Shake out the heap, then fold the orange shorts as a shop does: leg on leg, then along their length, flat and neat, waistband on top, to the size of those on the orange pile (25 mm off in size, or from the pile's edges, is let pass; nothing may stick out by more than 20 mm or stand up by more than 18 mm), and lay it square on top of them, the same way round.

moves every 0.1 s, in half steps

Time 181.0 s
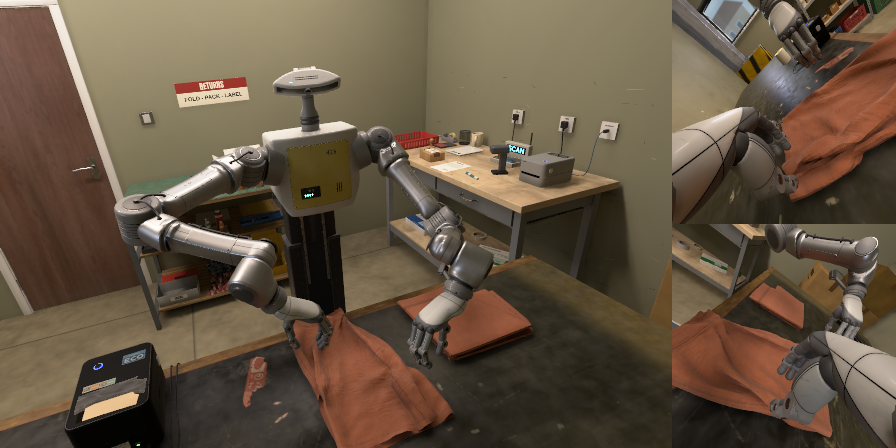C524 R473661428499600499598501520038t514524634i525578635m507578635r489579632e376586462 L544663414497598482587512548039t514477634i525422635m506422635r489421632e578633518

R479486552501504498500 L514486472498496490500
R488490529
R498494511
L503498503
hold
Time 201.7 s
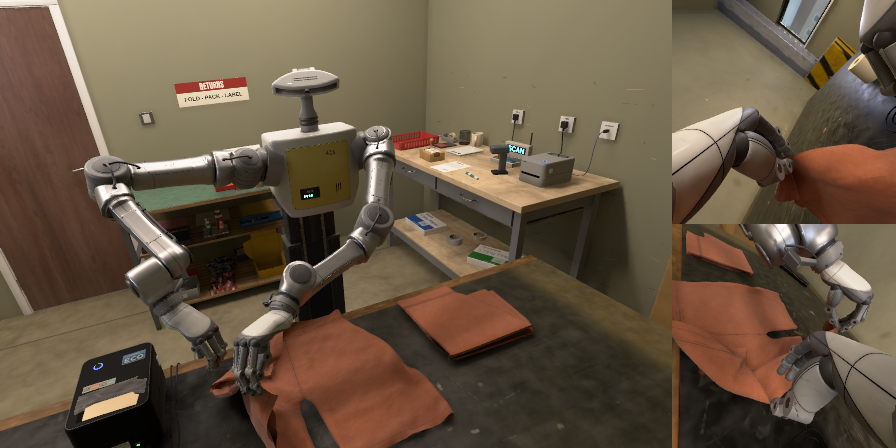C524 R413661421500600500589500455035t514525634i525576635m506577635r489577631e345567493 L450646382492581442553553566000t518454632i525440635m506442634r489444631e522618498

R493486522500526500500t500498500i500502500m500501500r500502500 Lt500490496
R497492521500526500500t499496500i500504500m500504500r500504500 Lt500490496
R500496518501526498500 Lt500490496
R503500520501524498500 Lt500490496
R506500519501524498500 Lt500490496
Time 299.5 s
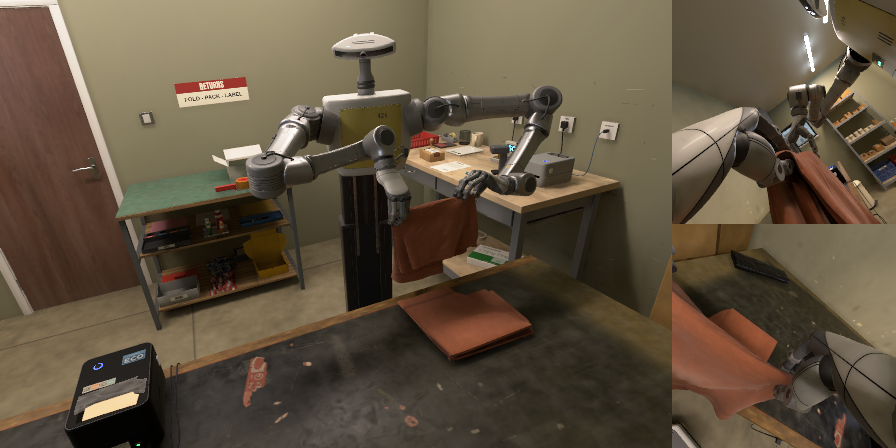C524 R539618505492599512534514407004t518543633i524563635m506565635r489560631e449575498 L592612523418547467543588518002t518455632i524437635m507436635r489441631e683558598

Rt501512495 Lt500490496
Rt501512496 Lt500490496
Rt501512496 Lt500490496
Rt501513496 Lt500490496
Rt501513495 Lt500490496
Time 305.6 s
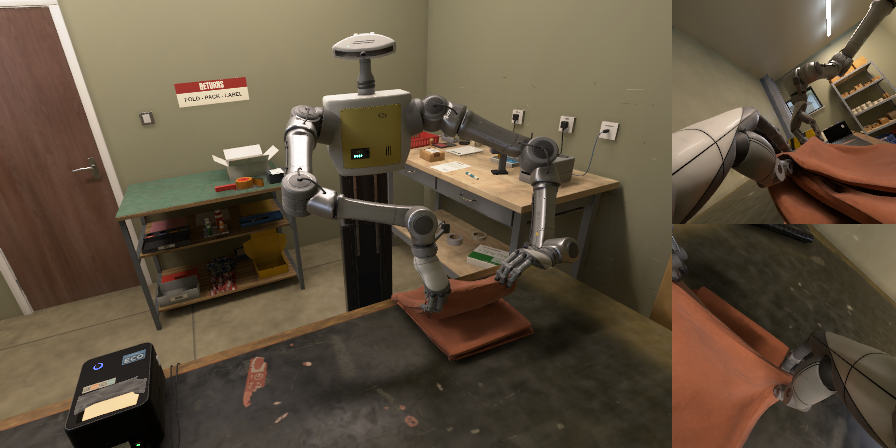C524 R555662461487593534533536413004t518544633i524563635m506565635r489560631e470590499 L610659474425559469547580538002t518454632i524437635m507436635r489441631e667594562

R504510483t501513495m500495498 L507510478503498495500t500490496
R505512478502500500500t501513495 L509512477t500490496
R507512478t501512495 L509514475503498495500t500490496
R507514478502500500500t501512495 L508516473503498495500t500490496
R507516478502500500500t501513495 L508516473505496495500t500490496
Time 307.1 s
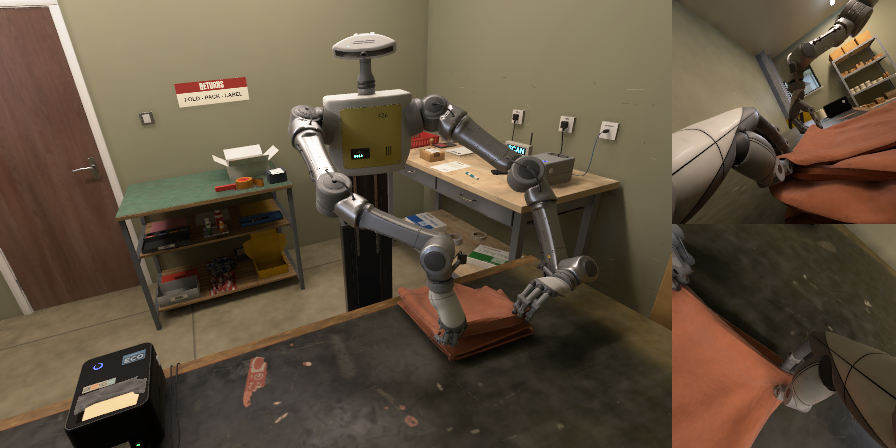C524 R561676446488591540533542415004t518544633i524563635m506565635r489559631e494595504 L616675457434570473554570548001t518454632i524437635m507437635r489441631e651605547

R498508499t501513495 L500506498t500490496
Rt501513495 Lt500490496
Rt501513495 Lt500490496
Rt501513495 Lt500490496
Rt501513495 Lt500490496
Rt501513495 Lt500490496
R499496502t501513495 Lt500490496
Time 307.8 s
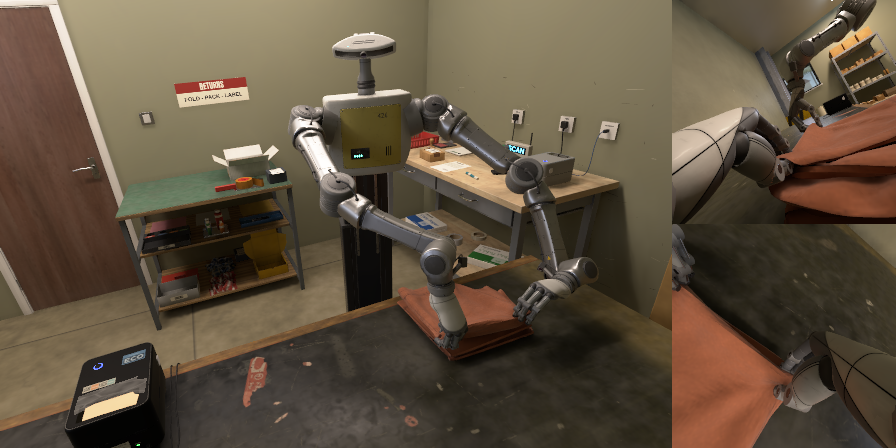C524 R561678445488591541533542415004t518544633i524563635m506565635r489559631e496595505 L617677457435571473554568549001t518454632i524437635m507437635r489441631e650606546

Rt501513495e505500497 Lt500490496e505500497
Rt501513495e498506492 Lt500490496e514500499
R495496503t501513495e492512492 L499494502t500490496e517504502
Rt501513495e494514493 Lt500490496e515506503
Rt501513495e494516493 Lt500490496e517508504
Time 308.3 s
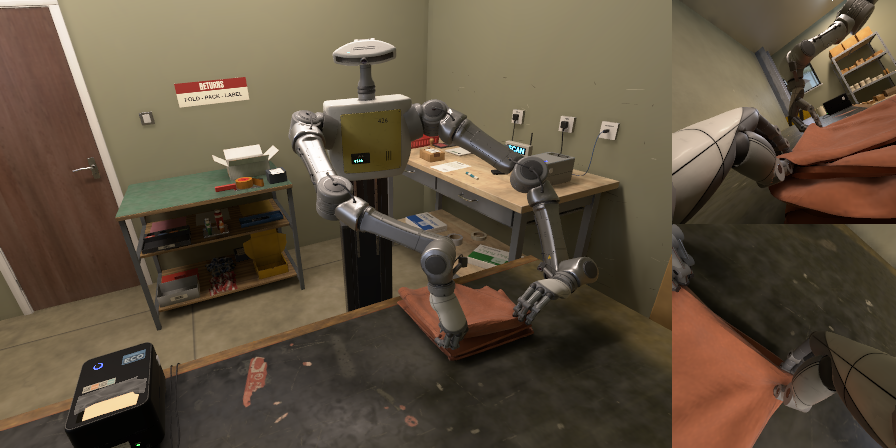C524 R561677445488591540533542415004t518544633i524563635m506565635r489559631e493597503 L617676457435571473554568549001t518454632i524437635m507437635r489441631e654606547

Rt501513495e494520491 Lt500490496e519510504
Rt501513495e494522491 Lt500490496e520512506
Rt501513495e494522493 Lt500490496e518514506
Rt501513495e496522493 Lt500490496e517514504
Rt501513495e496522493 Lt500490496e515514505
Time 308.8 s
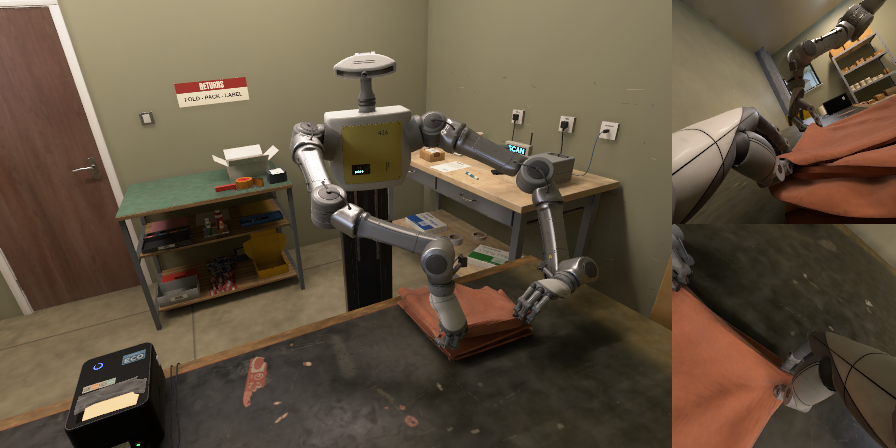C524 R561677445488591540533542415004t518544633i524563635m506565635r489559631e489602500 L617676457435571473554568549001t518454632i524437635m507437635r489441631e661608550

Rt501513495e499522494 Lt500490496e514516505
Rt501513495e501520494 Lt500490496e511516504
Rt501513495e501520496 Lt500490496e509516502
Rt501513495e503518495 Lt500490496e506514501
R497498503t501513495e503516497 L499496502t500490496e504514499
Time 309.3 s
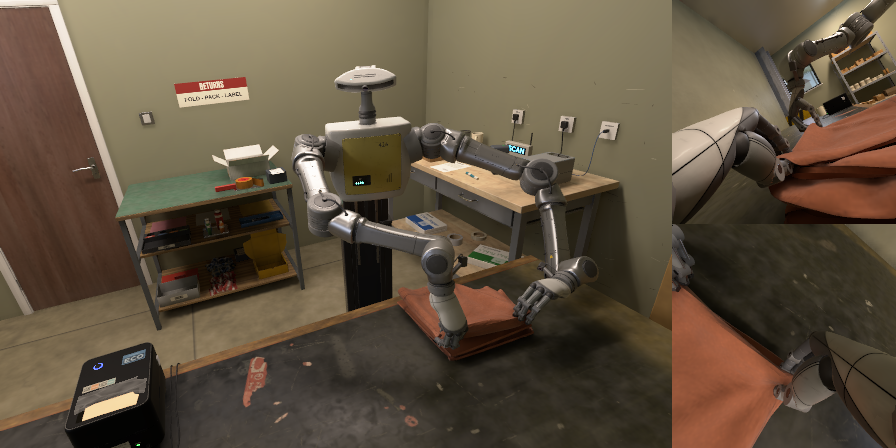C524 R561677445488591540533542415004t518544633i524563635m506565635r489559631e486607498 L617676457435571473554568549001t518454632i524437635m507437635r489441631e665610552

Rt501513495e506512499 L499498502t500490496e502512500
Rt501513495 Lt500490496e500512498
Rt501513495 L499498502t500490496
R497500503t501513495 L499498502t500490496
Rt501513495 Lt500490496
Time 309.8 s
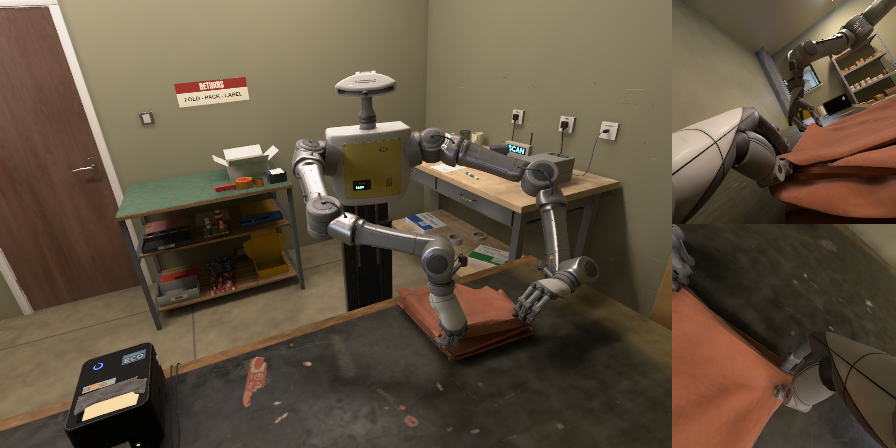C524 R561677445488591540533542415004t518544633i524563635m506565635r489559631e485609497 L617676457435571473554568549001t518454632i524437635m507437635r489441631e666612553

Rt501513495 Lt500490496
Rt501513495 Lt500490496
Rt501513495 Lt500490496
Rt501513495 Lt500490496
R498500500t501513495 L498498500502498500500t500490496
R498500499t501513495 L498498499506498499500t500490496
R499500494t501513495 L499500496508498500500t500490496
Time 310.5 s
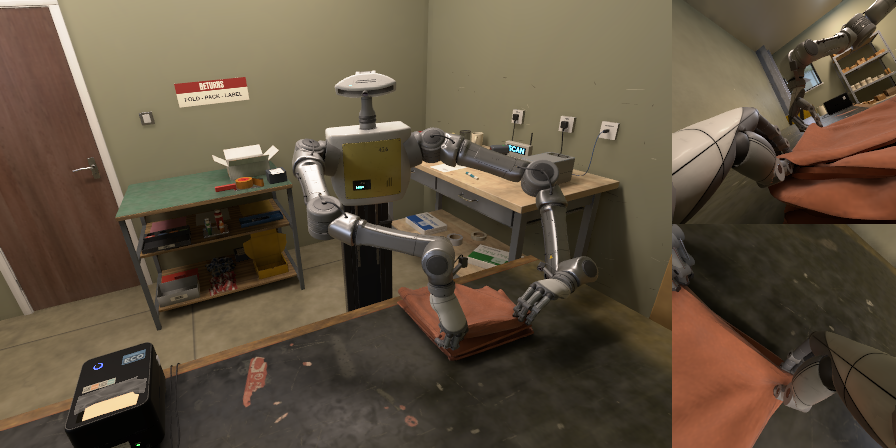C524 R561678445488591541533542416004t518544633i524563635m506565635r489559631e486609497 L617677457435571474554567550001t518454632i524437635m507437635r489441631e666611552

R499500494500500498500t501513495 L499500494508498500500t500490496
R498500492t501513495 L499502494510496500500t500490496
R496500493t501513495 L497500495510496500500t500490496
R498498492t501513495 L497500495510496500500t500490496
R499500494t501513495 L499500494508496500500t500490496
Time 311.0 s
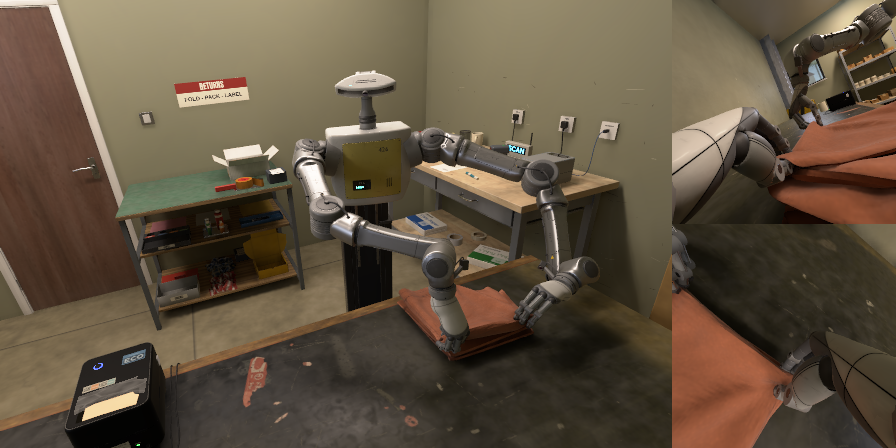C524 R562678442488591541533542416004t518544633i524563635m506565635r489559631e488609498 L617677455435573479552563558001t518455632i524437635m507437635r489441631e665610550

R499500494t501513495 L499500496508498500500t500490496
Rt501513495 L498500499506498499500t500490496
Rt501513495 Lt500490496
Rt501513495 Lt500490496
Rt501513495 Lt500490496
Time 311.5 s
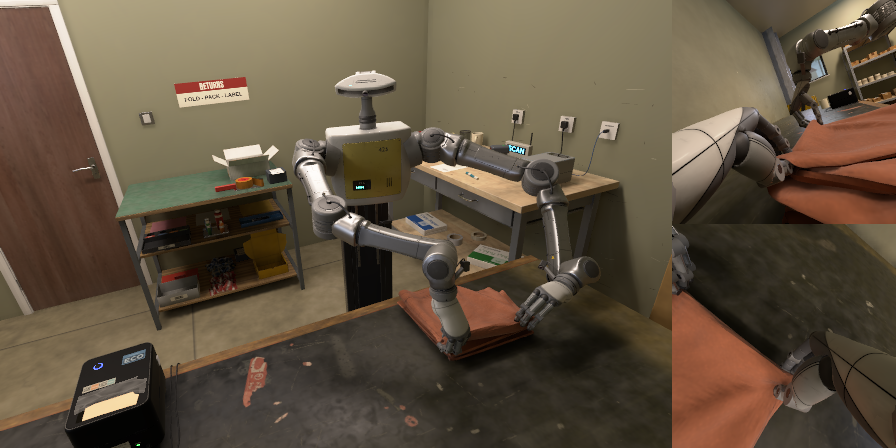C524 R562678441488591541533542416004t518544633i524563635m506565635r489559631e489609498 L617678454436574481552560561001t518455632i524437635m507437635r489441631e665610550

Rt501513495 Lt500490496
Rt501513495 Lt500490496
Rt501513495 Lt500490496
Rt501513495 L496498501t500490496
Rt501513495 Lt500490496
Rt501513495 Lt500490496
Rt501513495 Lt500490496
Rt501513495 Lt500490496
Rt501513495 Lt500490496
Rt501513495 Lt500490496
Rt500510497i499492498m500496499r500501500 Lt500492497i499507498m499503499r500499500
Rt500502499i500496499m500497500r500503500 Lt499500500i500503499m500501500r500497500
R498498500t499493501i500502500m500501500r500507500 L496496501t498509502i500497501m500497501r500492500
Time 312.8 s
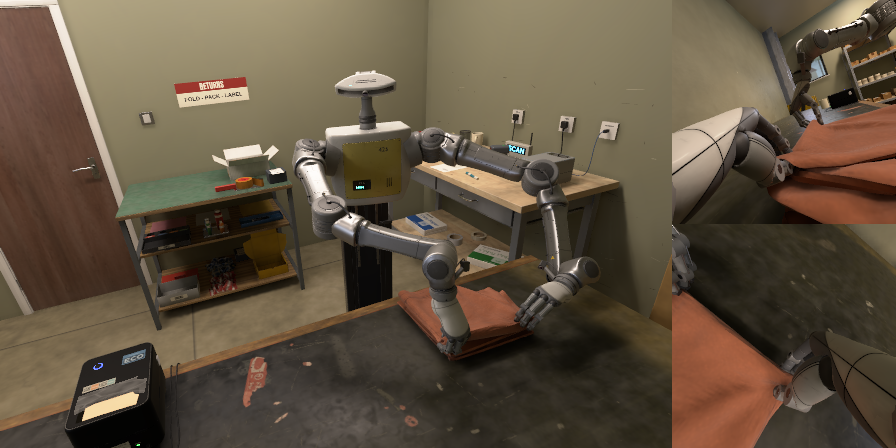C524 R562678441488591541533542415006t517542633i525563635m506565635r489561631e489609498 L616678454436574481552560561003t518456633i524437635m506437635r489439631e665610549

R500496498t499495501i501500500m500499500r500504500 L494494499i501499500m500499500r500495500
R499496496t499492501i500504500m500503500r500505500 L493492497t498511502i501495501m500495500r500494500
R499496496t499495501i500502500m500501500r500501500 L493492497t499504501i500499500m500499500r500499500
R499496496t499493500i500504500m500504500r500504500 L493492497t499504500i500496500m500496500r500497500
R501494496t500499500i500501500m500501500r500501500 L493494497t500499500i499500500m500500501r500500501
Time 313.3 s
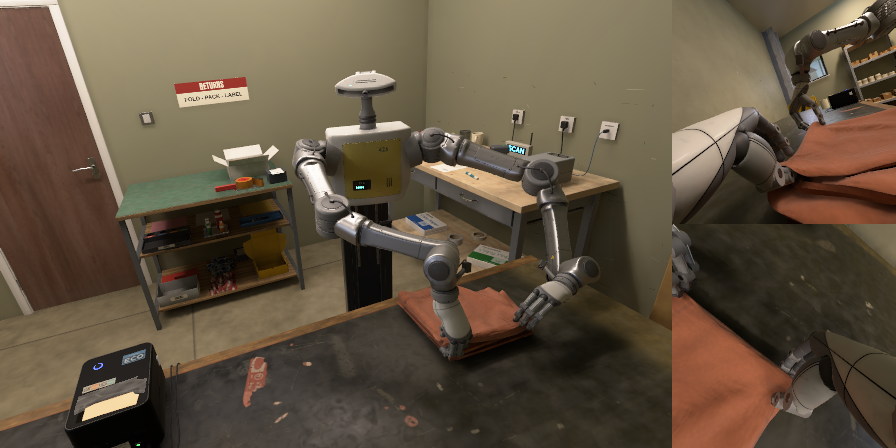C524 R562678439488591541533542416020t515532635i525568635m506568635r489567631e491609498 L615677453436574481552560561018t516467635i525433635m506432635r489432631e664609549

R499494496t500498500i500503500m500503500r500504500 L498494500t500502499i500496500m500497500r500497500
R495496497500500498500t500501500i500501500m500501500r500502500 L503494503t500500499i500499500m500499500r500499500
R491498498498500499500t500498500i500504500m500504500r500505500 L508494506t499503500i500496500m500496500r500496500
R489498496497500497500t500501500i500499500m500500499r500501500 L510496508500500498500t500501500i500499500m500499500r500499500
R489496496497500497500t500497500i500503500m500503500r500503500 L510496508t499504500i500496500m500496500r500496500
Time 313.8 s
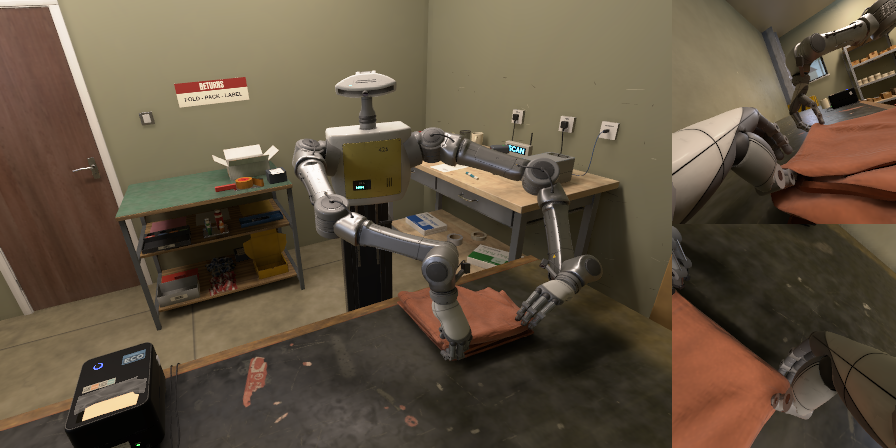C524 R562678438489591540534541415024t515531635i525571635m506571635r489572631e491609498 L617676453436575481552560561023t515469634i525430635m507429636r489429632e665609549

R486494495497500497500t500500499i500499500m500499500r500499500 L512496507498500499500t500501500i500499500m500500499r500499500
R485494495t499496500i500504500m500503501r500503500 L514494509498500499500t499504500i500497500m500497500r500496500
R483496496497500497500t500499500i500501500m500501500r499500500 L517494510t500501500i500499500m500499500r500499500
R483496496495500497500t499497500i500504500m500504500r500504500 L517494510500500498500t500503500i500498500m500497500r500498500
R478494495495500497500t500501500i500499500m500501500r500501500 L519496512499500496500t500501500m500499500
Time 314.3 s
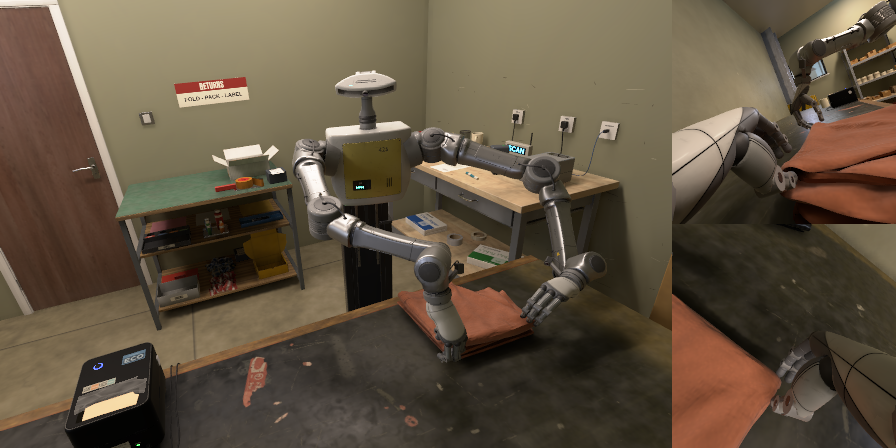C524 R558677435492593537535537414030t515528634i525574635m506574635r488574631e486609497 L622676455437575480553560560030t515472634i525426635m507426635r489426632e666608551

R476492495497500497500t500497500i500503500m500503500r500503500 L519494512t500502500i500498500m500498500r500498500
R476492495497500497500t500499500i499500500m500500499r500499500 L522494513498502499500i500499500m500499500r500499500
R476490495495498495500t499496500i500504500m500503500r500503500 L522494513498502499500i500499500m500498500r500499500
R474490496492492494500t500499500i500501500m500500501r500501500 L524496515t500501500i500499500m500499500r500499500
R471490499490486492500t499497500i500503500m500503501r500504500 L524494517497502497500t500501500m500499500
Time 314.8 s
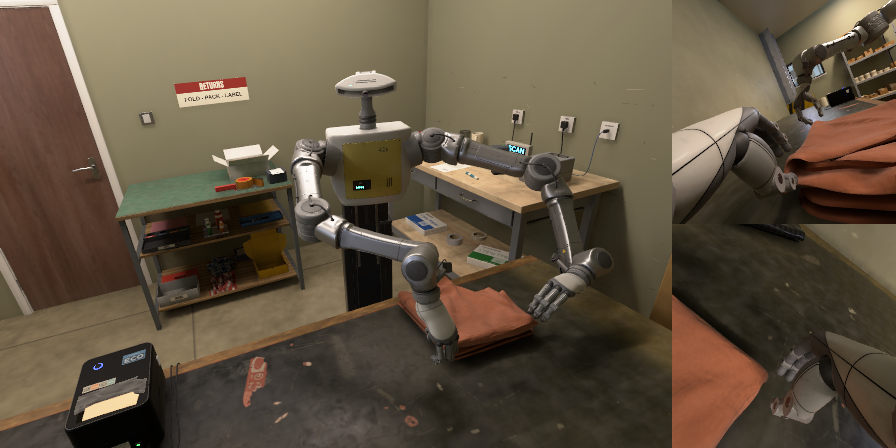C524 R553675433494595532539532414035t514525634i525576636m506576636r489577631e478609496 L629675458438576479554560559033t515474634i525425635m507424635r489424632e668607553

R467488501489480490500t500500499i500499500m500500499r501500500 L525494519496504493500t500501500i500499500r500499500
R466486504487478489500t499497500i500503500m500504500r500503500 L522494524494506493500t500501500i500499500m500499500r500499500
R464486504487478489500t500499500i501500500m500501500r500499500e441500501 L519494528494508493500t500501500
R463484507489478490500t499497500i500503500m500503500r500503500 L518496535494508493500t500501500i500499500m500499500r500499500
R463482507489478490500t500499500i500501500m500500499r500501500 L519494537495506495500t500501500
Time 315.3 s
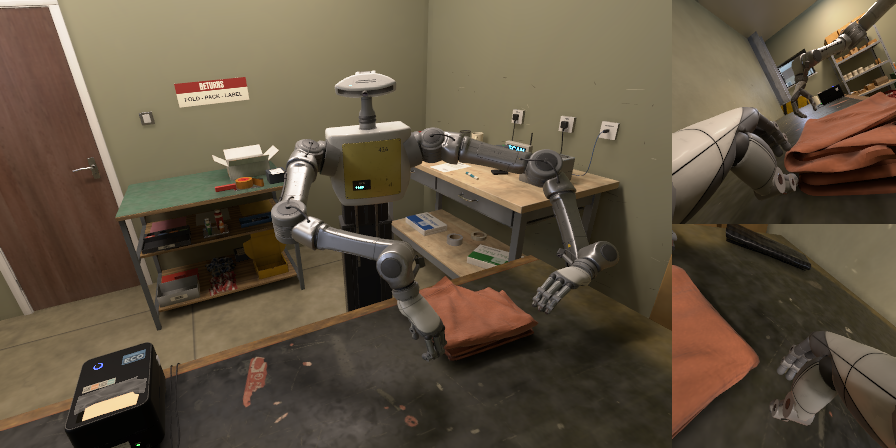C524 R545672433498598521558518420040t514522634i525579636m507579635r489579631e461610497 L635674464442579479561559552036t514475634i525423635m507423635r489423632e671604557

R463482509489480490500t500498500i500502500m500502500r500503500 L518494541495506495500t500501500i500499500m500499500r500499500
R461484511489482490500t500499500m500501500r500501500 L516494541495506495500t500501500e510484516
R461482511490482492500t500499500i500501500m500502500r500501500 L513494540497506495500t500501500i500499500
R463484511492482492500i500501500m500501500 L511496540497506495500t500501500m500499500r500499500
R467484510492484492500 L513496538497506495500t500501500
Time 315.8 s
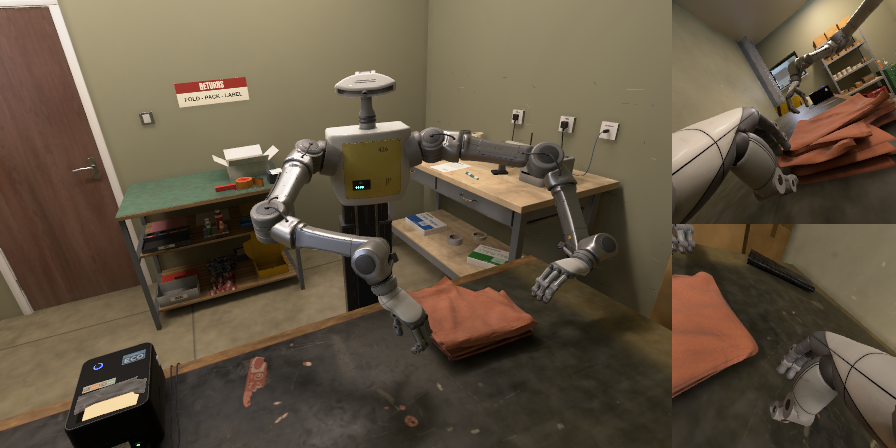C524 R536668435503599511571506430043t514521634i525580636m507581635r489581631e446610500 L639674474445580478566558547038t514476634i525422635m507422635r489421632e675600564

R467486510494486493500t500499500 L511496537497506497500
R469486509495488495500r500501500 L510496533497504497500
R473486508495488495500 L507496529497504497500
R481490506495492497500 L505496519
hold
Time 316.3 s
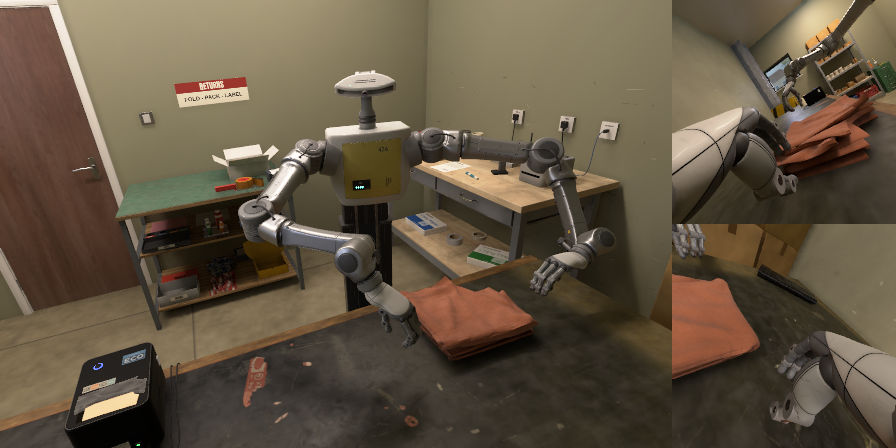C524 R530666436506600507577500437044t514521634i525581636m507581635r489582631e437610502 L642673481446581478569557544039t514477634i525422635m507421635r489421632e677597569

hold
R499500502
Rt500501500i500499500r500499500 Lm500501500r500501500
R507498504500502498500m500499500 L493492497500500498500
R518498506500504498500 L485486489501500496500i500501500
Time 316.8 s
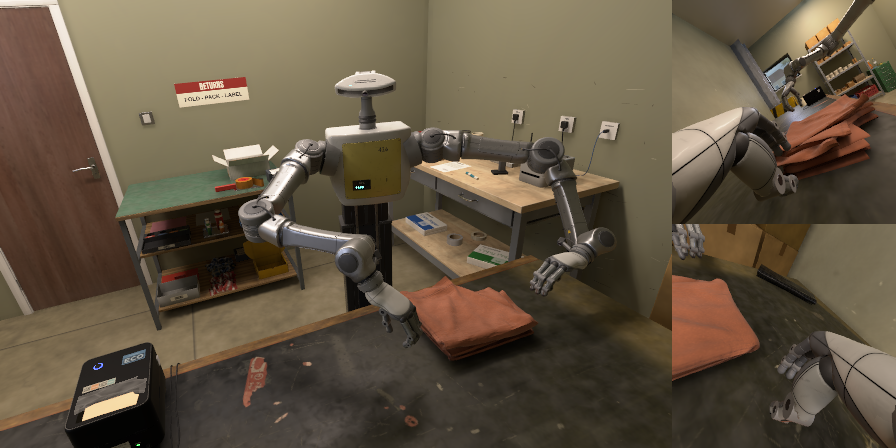C524 R531666436506600506577499436043t514521634i525580636m507580635r489581631e437610502 L641673480447582478570557544038t514477634i525422635m507422635r489422632e677597569

R529498510500506500500t500501500i500499500m500500501r500498500 L481484480503500493500t500499500r500501500
R533498511500508500500t500506499i500496499m500499500r500496500 L478484476504500491500t500494499i500503499m500502499r500503500
R537498510500508500500t500502500i500497500m500498500r500498500 L476484475504500491500t500499500i500502500m500502500
R540500511502510500500i500499500r500497500 L473482473504500489500i500501500m500501500r500503500
R540498511500510500500t500505500i499497500m500497500r500497500 L473482471504500489500t500496500i500503500m500501500
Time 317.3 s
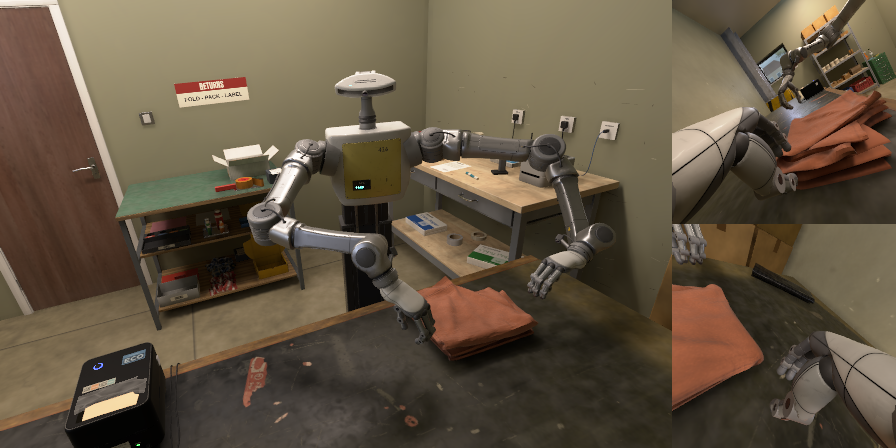C524 R541666438506600507572500430038t514524634i525577635m507578635r489577631e443612501 L636670473454587482574549545034t514475634i525424635m507424635r489425632e676593565

R540498511500510498500t500501500i500498500m500498500r500498500 L473484471506500488500t500500501i500501500m500501500r500502500
R542498511500512498500t501503500i500496500m500495500r500496500e537506491 L473486471506500488500t500497500i500504500m500504500r500503500
R542500511500512498500i500499500m500499500r500495500 L473486471505498486500t501497500i500504500m500504500r500503500
R540498511500512500500t500507499i500497499m500498499 L471488472505498486500t501495500m500504500r500504500
R540498511500512500500t500500501i500498500m500498500r500499500 L471488474505500486500i500504500m500504500
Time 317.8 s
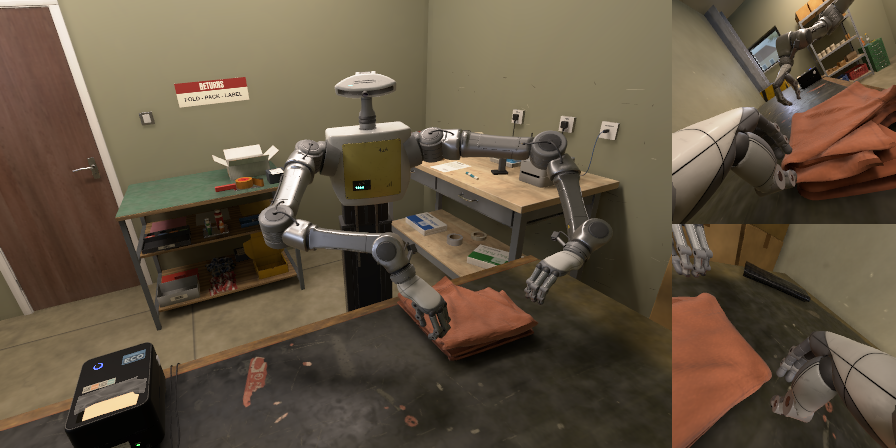C524 R551666440508599507565500424029t515529634i525573635m506575635r489571631e451614499 L630667466462591485578540548025t515470634i525430635m507428635r489429632e673589558

R537498510500514500500t500502500i500496500m500495500r500497500 L472490476507500486500t501497500i500504500m500504500r500504500
R535500510500514498500t500503501r500496500 L474492475507500484500t500499500i500499500m499500500r500504500
R533498509500514498500t501505500i500496500m500495500r500495500 L475494479507500484500t500494499i500502500m500501500r500504500
R527498508500514500500t501504500i500496500m500495500r500495500 L477494483507500484500t500499500m500502500
R524498507500514500500t501505500i500496500m500495500r500496500 L476496485507500486500t500497500i500504500m500504500r500503500
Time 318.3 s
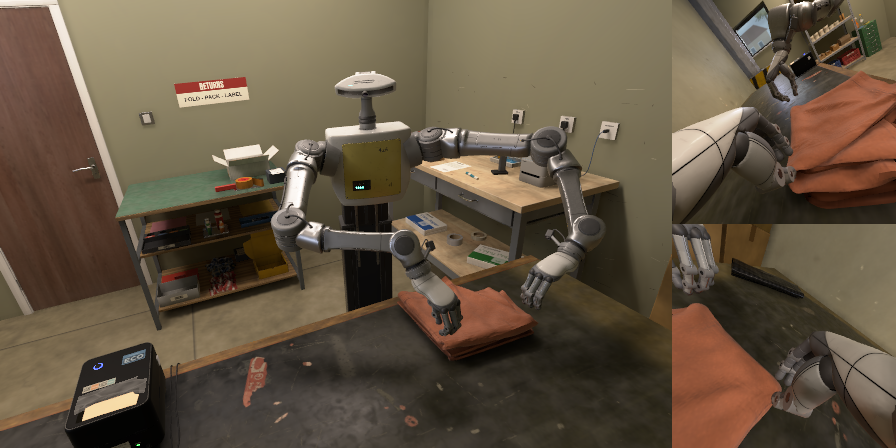C524 R561666442509599506554500416017t516534634i525567635m506567635r489565631e460617499 L624666460476597492583525550016t516465634i525433635m506432635r489435632e668584551

R520502506500512500500i500496500m500495500 L479498488507500488500t500498500i500504500m500504500
R517510504500510498500t500502500i500499500m500499500 L481504490506500490500t500497500m500504500
R514516505498510500500t501507498i500496499m500498499 L484514491506500490500m500501500
R512524506498508500500t500502500i500499500m500499500 L486524493508500492500t500502500i500499500
R509528504500508500500t500504499i500499500m500499500 L486528495508502492500t500499500i500501500m500501500
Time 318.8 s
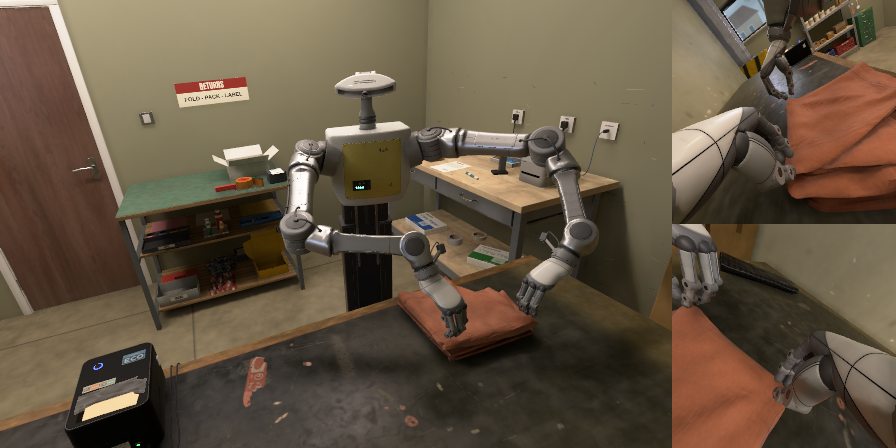C524 R565670443509599505547500412007t517540634i525563635m506563635r489563631e466621500 L621671457484599499585515551011t516463634i525436635m506436635r489437632e663582544

R507530503500506500500t500508497i499496499m500497499 L489528496507500494500t500495499i500503499e477508471
R503526503500506500500t500498500i500500501m500499500 L491524498505500495500t501488497i499507498m500503499
R500522502i500501501m500500501 L494520501t500501500i500500501m500501500
R500518502t499494502m500501501 L495518505t499500500i500499500r500502500
R500516502 L497516507t500496499i500502499m500502499r500505500
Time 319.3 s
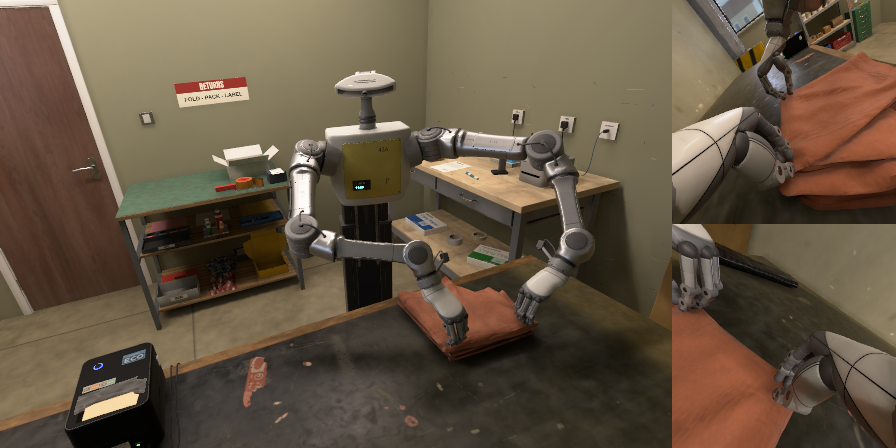C524 R566676443509599505544500410008t517539634i525563636m506562635r489563631e468625501 L620676457487599502585511551004t517459633i525439635m506438635r489438632e660584539

R499514502 L497514505t501490497i499505498m500503499
R497514503 L495512505t500492498
R496512501 L494510508t499497499i500502500r500502500
R498510500 L494510508t499501500i500501500
R499510502 L496508507t499502501i500500501m500499501
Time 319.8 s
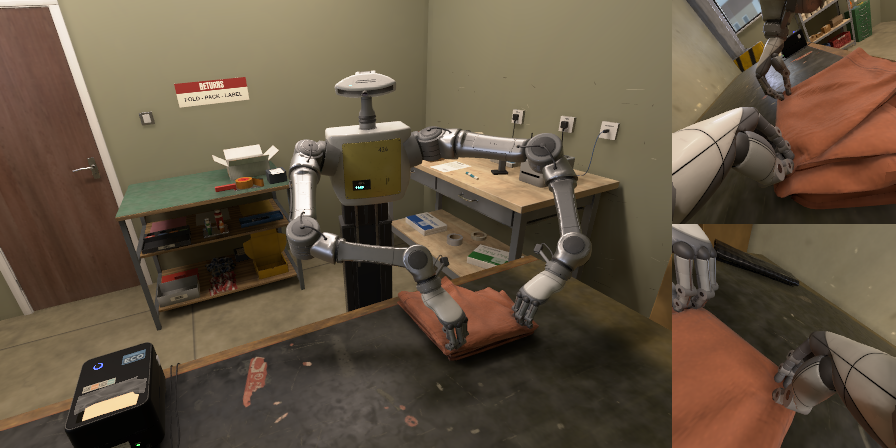C524 R566680443509599505544500410008t517538634i524563636m506562635r489563631e469627502 L619680458487599502585511551000t518454632i524442634m506441634r489443632e660586539

L497506505t499503501r500501500
Rm500501500 Lt499503501i500499500
Ri501500500r499501501 Lr500501500
hold
Rm500501501 Lt499501501i501498501
hold
Rt500500501r500502500
Rm500502502 L497500503r500501500
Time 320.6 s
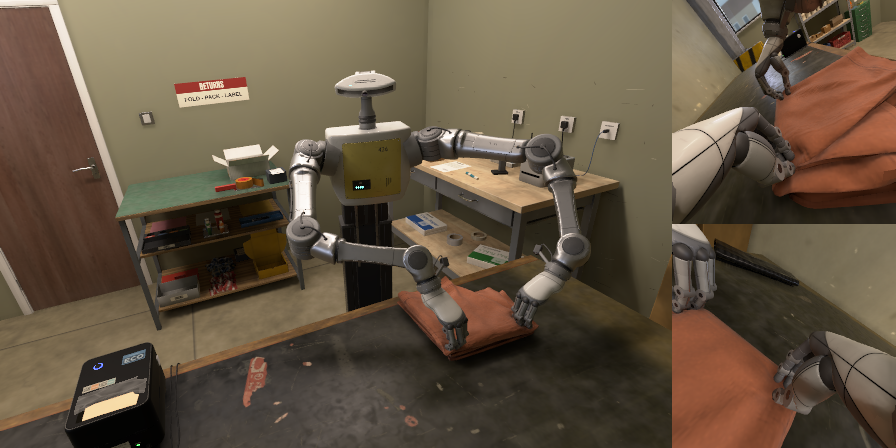C524 R566680443509599504544500410008t517538634i525562635m506562635r488562631e469627502 L619681458487599502585511551001t517458634i525442634m506440635r489444632e660587540

Rm500502501 L497500505
Ri500501500r501502501 L496500507
Rm501502501 L496500507
L496500507
Rt500500499 L496500507t500501500
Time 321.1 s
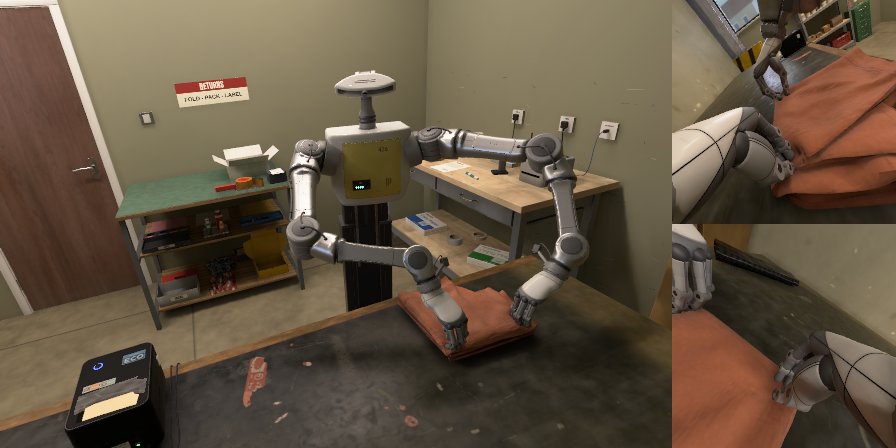C524 R566680443509599504543500410008t517539635i525563635m507563635r489563631e469627502 L619681459487599502585511551001t517458634i525441635m506440635r489445632e661587540

Ri499500499 L496500507m500500501
Rm500502501 L496500507
Ri499500500
R499502502r499501501 L497494505
R499494502t500504499m500499500r500497500 L499488502
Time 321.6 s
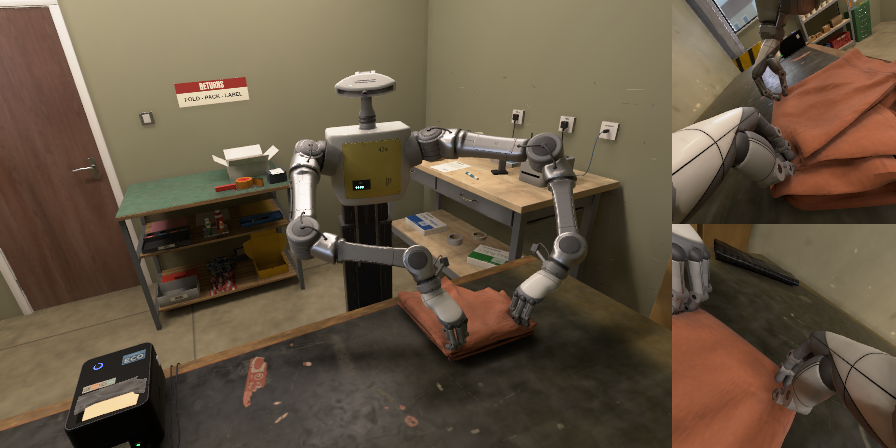C524 R566680443509599504543500410008t517538634i524563635m507563635r489563631e469627502 L618681461487599502585511551002t517459634i525441635m506441635r489445632e661586541

R499486502t501510497i500497499m500497499r500495500e503486493 L499480502
R499480502t501514496i500494498m500496499 L499476502
R497474503t500509497i500496498 L499472504
R495472503t499503499i500498499r500498500 L499470504
R494470501t498490503i500503501m500504501r500505500 L499470504t500502501i500498501m500497500r500494500
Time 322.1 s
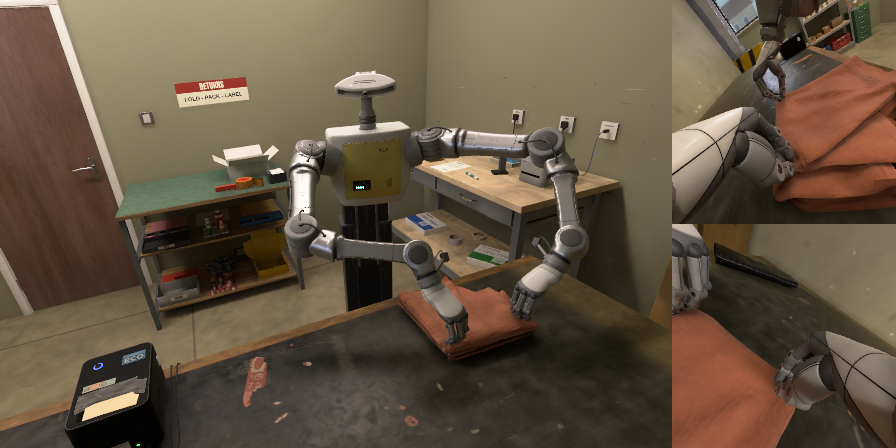C524 R566676443509599505544500410000t518548631i524560634m507559634r489559631e468624501 L618676461487599502585511551002t517459634i525440635m506440635r489445632e662582542

R495472503500498498500r500505500 L501472506t500503500i500497500
R489472507498492499500 L502474510497500503500r500493500
R480476513498486499500 L502474516493500506500
R468476522497482497500 L502478528494500508500
R458478532497482497500 L502478536492500510500
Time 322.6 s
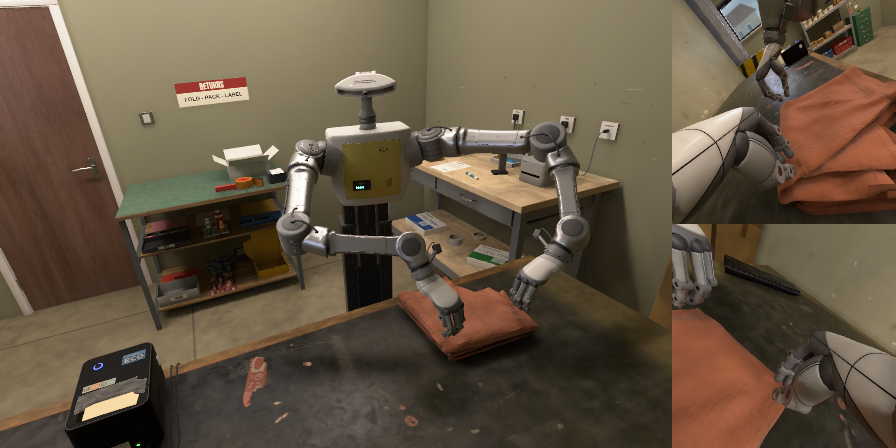C524 R563669445511599504551498414008t517539634i524563635m507563635r489563632e461621500 L619669464483599498585515551008t517462634i525437635m506438636r489437632e666579548

R449480538497482497500 L502480545492498510500
R444484542498482499500 L501482549494498508500
R442488542498484499500e429490512 L501486549494500508500
R442488542498486499500 L501490549496500507500
R446492539500488498500 L502492545495500505500
